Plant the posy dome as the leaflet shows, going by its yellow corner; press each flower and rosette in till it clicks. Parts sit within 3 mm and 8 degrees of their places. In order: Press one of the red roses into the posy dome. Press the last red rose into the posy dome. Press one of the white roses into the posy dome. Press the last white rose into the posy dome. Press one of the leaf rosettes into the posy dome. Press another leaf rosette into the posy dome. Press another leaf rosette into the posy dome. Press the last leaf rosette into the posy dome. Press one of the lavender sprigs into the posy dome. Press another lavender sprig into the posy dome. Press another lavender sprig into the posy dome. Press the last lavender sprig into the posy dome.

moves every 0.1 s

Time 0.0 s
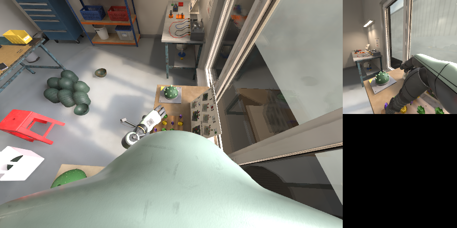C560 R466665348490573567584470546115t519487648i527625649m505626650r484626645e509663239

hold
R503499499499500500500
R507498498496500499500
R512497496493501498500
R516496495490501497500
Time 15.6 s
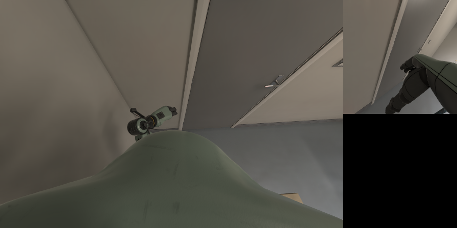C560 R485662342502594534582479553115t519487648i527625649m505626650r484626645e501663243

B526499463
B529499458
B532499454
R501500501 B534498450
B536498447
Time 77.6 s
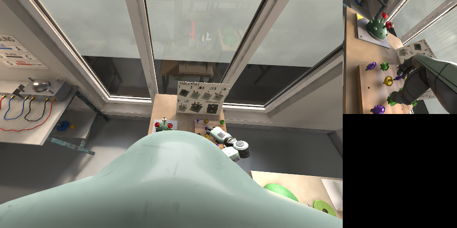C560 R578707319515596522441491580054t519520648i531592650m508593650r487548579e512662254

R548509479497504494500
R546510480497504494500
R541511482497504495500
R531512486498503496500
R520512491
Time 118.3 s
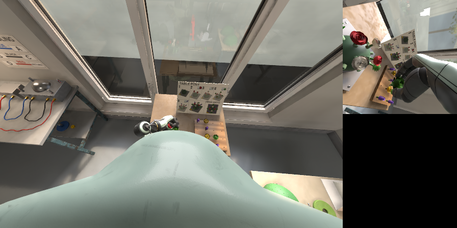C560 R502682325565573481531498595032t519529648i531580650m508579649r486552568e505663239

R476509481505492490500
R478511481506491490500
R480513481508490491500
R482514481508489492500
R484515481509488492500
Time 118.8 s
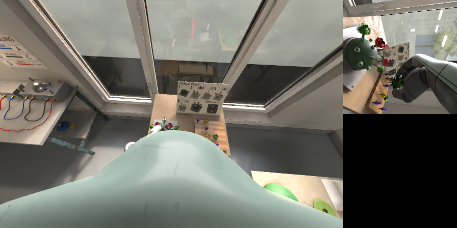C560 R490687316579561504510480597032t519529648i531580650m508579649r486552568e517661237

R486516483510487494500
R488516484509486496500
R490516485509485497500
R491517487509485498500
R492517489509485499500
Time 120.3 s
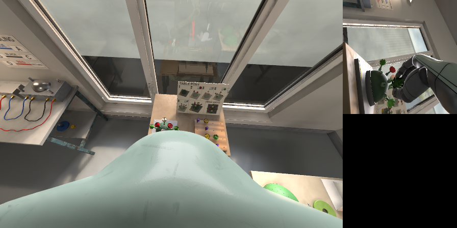C560 R479712310535536587444434550032t519529648i531580650m508579649r486552568e543652257

R502508509501494502500
R501505506501497501500
hold
hold
hold
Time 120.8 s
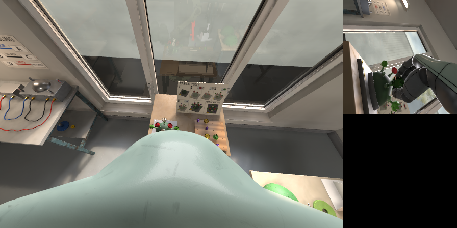C560 R479714313529535589443432546032t519529648i531580650m508579649r486552568e545652250

hold
R500500500
R500501501499499500500
R500502503
R501502504
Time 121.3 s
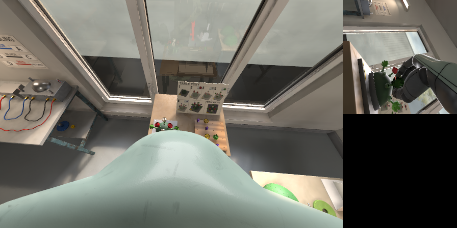C560 R479715314528536589442432546032t519529648i531580650m508579649r486552568e546652248

R500502504
R500503504
R500503505
R500503505
R501503505
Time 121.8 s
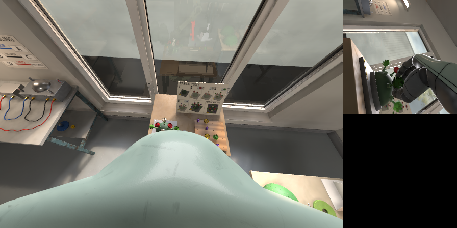C560 R479717316528536589442432546032t519529649i531580650m508579649r486552568e543652239

R501502505
R500502504
R500500500
hold
Rt505533489i497480493m500486494
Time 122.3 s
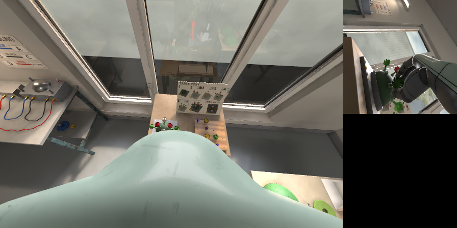C560 R480717317528536589442432546032t519529648i531580650m508579649r486552568e542653236

R500500499
hold
hold
hold
R500500501
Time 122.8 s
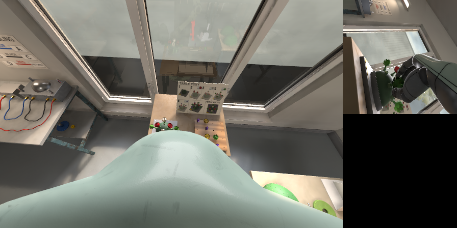C560 R480717317528536589442432546032t520528649i531580650m508579649r486552568e542653236

R500501502
R500502503
hold
R500500501
R500501501
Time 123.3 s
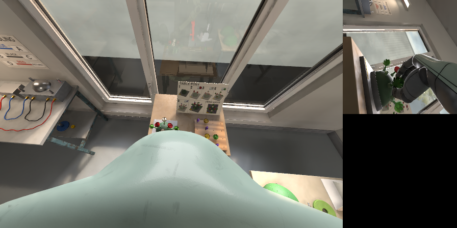C560 R480717318528536589442433546032t520528648i531580650m508579649r486552568e542653236

hold
hold
hold
hold
R500500501
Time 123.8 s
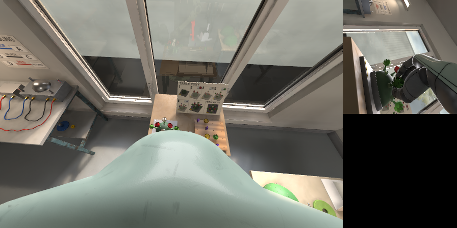C560 R480717318528536589442432546032t520528648i531580650m508579649r486552568e542653236

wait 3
Rt503532491i497481495m499488496
R500501501t501516497i498491498m500494498
Rt500499500i500499500m500499500
Ri500500499m501500500
Ri500501500m500501500
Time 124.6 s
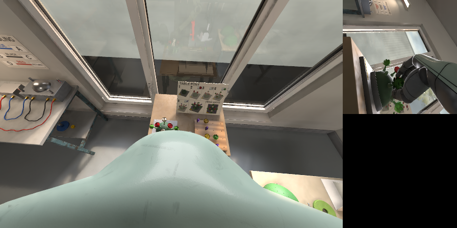C560 R480717318528536589442432546036t520526649i531581650m509580649r486552568e542653236

Rt501500500i500501500
Rt500499500i500501500m500502500
R500499498t500496500i500506500m500506500r500499501
R500498496t500492500i500510500m500511500r500498505
R500497496500501499500t500494500i500510500m500510500r500497508
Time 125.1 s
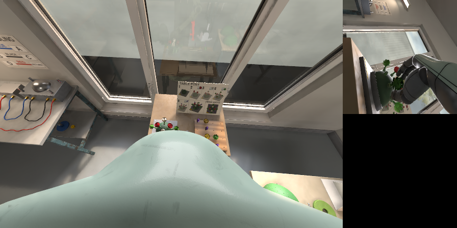C560 R480717317528536589442432546050t520521649i531590650m508589650r487550570e543652238

R500497496t500497500i500505500r500497508
R499497496m500502500r500499506
R499497496500501500500t500501500r500500504
R499496495500502500500r500500503
R499495494499503499500
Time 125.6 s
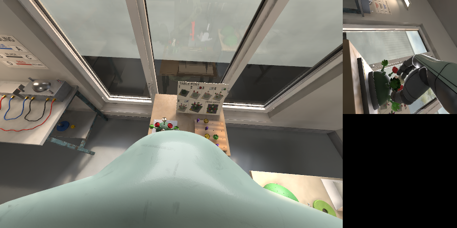C560 R479714314531536588443433548054t520520649i531593650m508593650r487548579e545652247

R499493492499504499500
R500491491499506499500
R500489491498510498500
R500488491497513497500
R500487492496515496500
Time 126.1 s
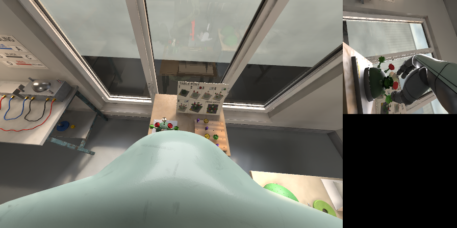C560 R480709309546539580450437560053t520520649i531593650m508593650r487548580e542653257

R502486495495517496500
R504486499495518497500
R505486501495518498500
R507486504494518499500
R508486507494517499500
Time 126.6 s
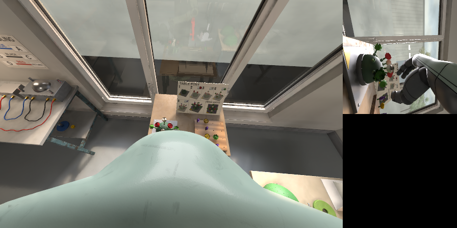C560 R484701308571544554472448580053t520520649i531593650m508593650r487548580e535656248

R510487509494517499500
R510488511493516500500
R511488514492516501500
R513488515492516502500
R514489517493515503500
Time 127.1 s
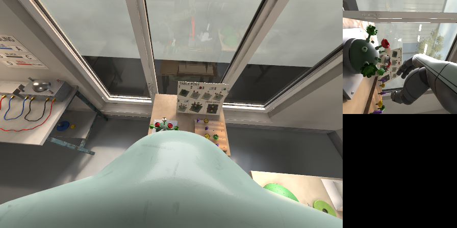C560 R492695314583552521501461592053t520520649i531593650m508593650r487548580e525659238

R515490518493515504500
R517491519492514505500
R517491520492513506500
R518491521493512508500
R520492521493512508500
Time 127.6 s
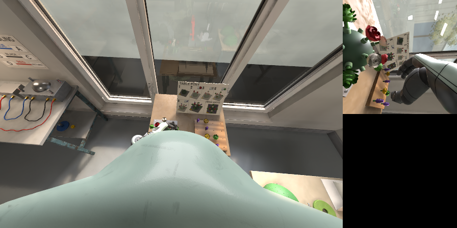C560 R502691323576564489531479593053t520520649i531593650m508593650r487548580e511662236

R522493522493511509500
R523494523494509510500
R526494523495508511500
R528495522496507511500
R530496522496505511500
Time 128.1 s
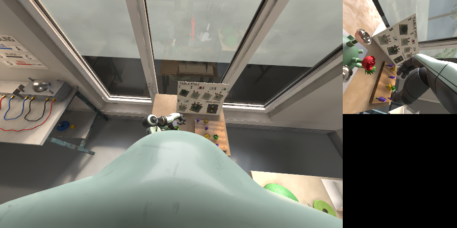C560 R514688333560574470548497588053t520520649i531593650m508593650r487548580e499663245

R532498521497504511500
R535499520499503511500
R537500519500502511500
R540502517501501511500
R543503515502499510500
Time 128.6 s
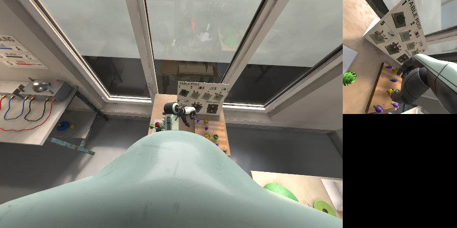C560 R535689345538585464552513585053t520520649i531593650m508593650r487548580e498663256

R546504511503498509500
R548504506504497508500
R550503499505497506500
R550502493505496505500
R549501486506496503500
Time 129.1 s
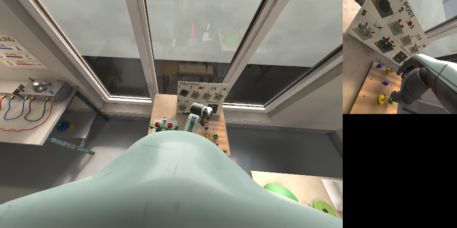C560 R562690345527592472544514589053t520520649i531593650m508593650r487548580e503663260

R547500479506496502500
R544503474505496501500
R539509472505496499500
R532518473505496498500
R524529477504497498500
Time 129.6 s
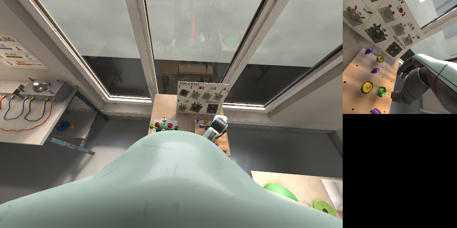C560 R584696332528594483537505593053t520520649i531593650m508593650r487548580e503663254

R517537482504497497500
R510542488503498497500
R505540493502498498500
R501532497
R500520499501500499500
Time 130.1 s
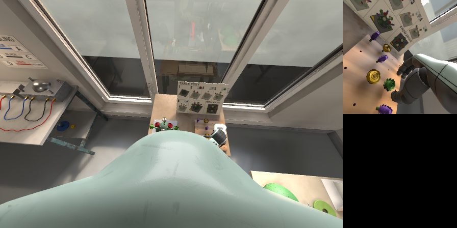C560 R588716327531594488534501594053t520520649i531593650m508593650r487548580e498664249

R499509500
hold
hold
hold
R499504501500499499500
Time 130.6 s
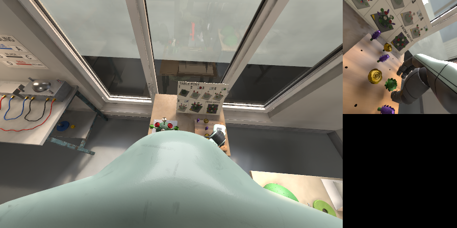C560 R588717327532594489534500594053t520520649i531593650m508593650r487548580e498664249

R499507501
R500511500
R500513500t500501500i500498500m500499500
R500513500t500505500i500495500m500495500
R500510500i500495500
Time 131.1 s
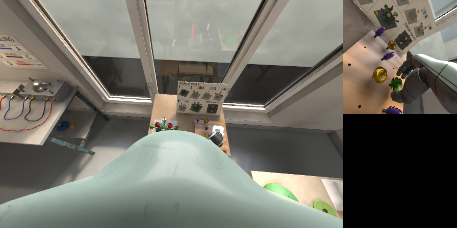C560 R588724327532594489533500594048t520522649i531589650m508590650r487548580e498664248

R500507500i500494500m500495500
R500504500t499504500i500494500m500495500
Ri500494500m500495500
Rt500504500i500494500m500495500
Rt500504500i500494500m500495500
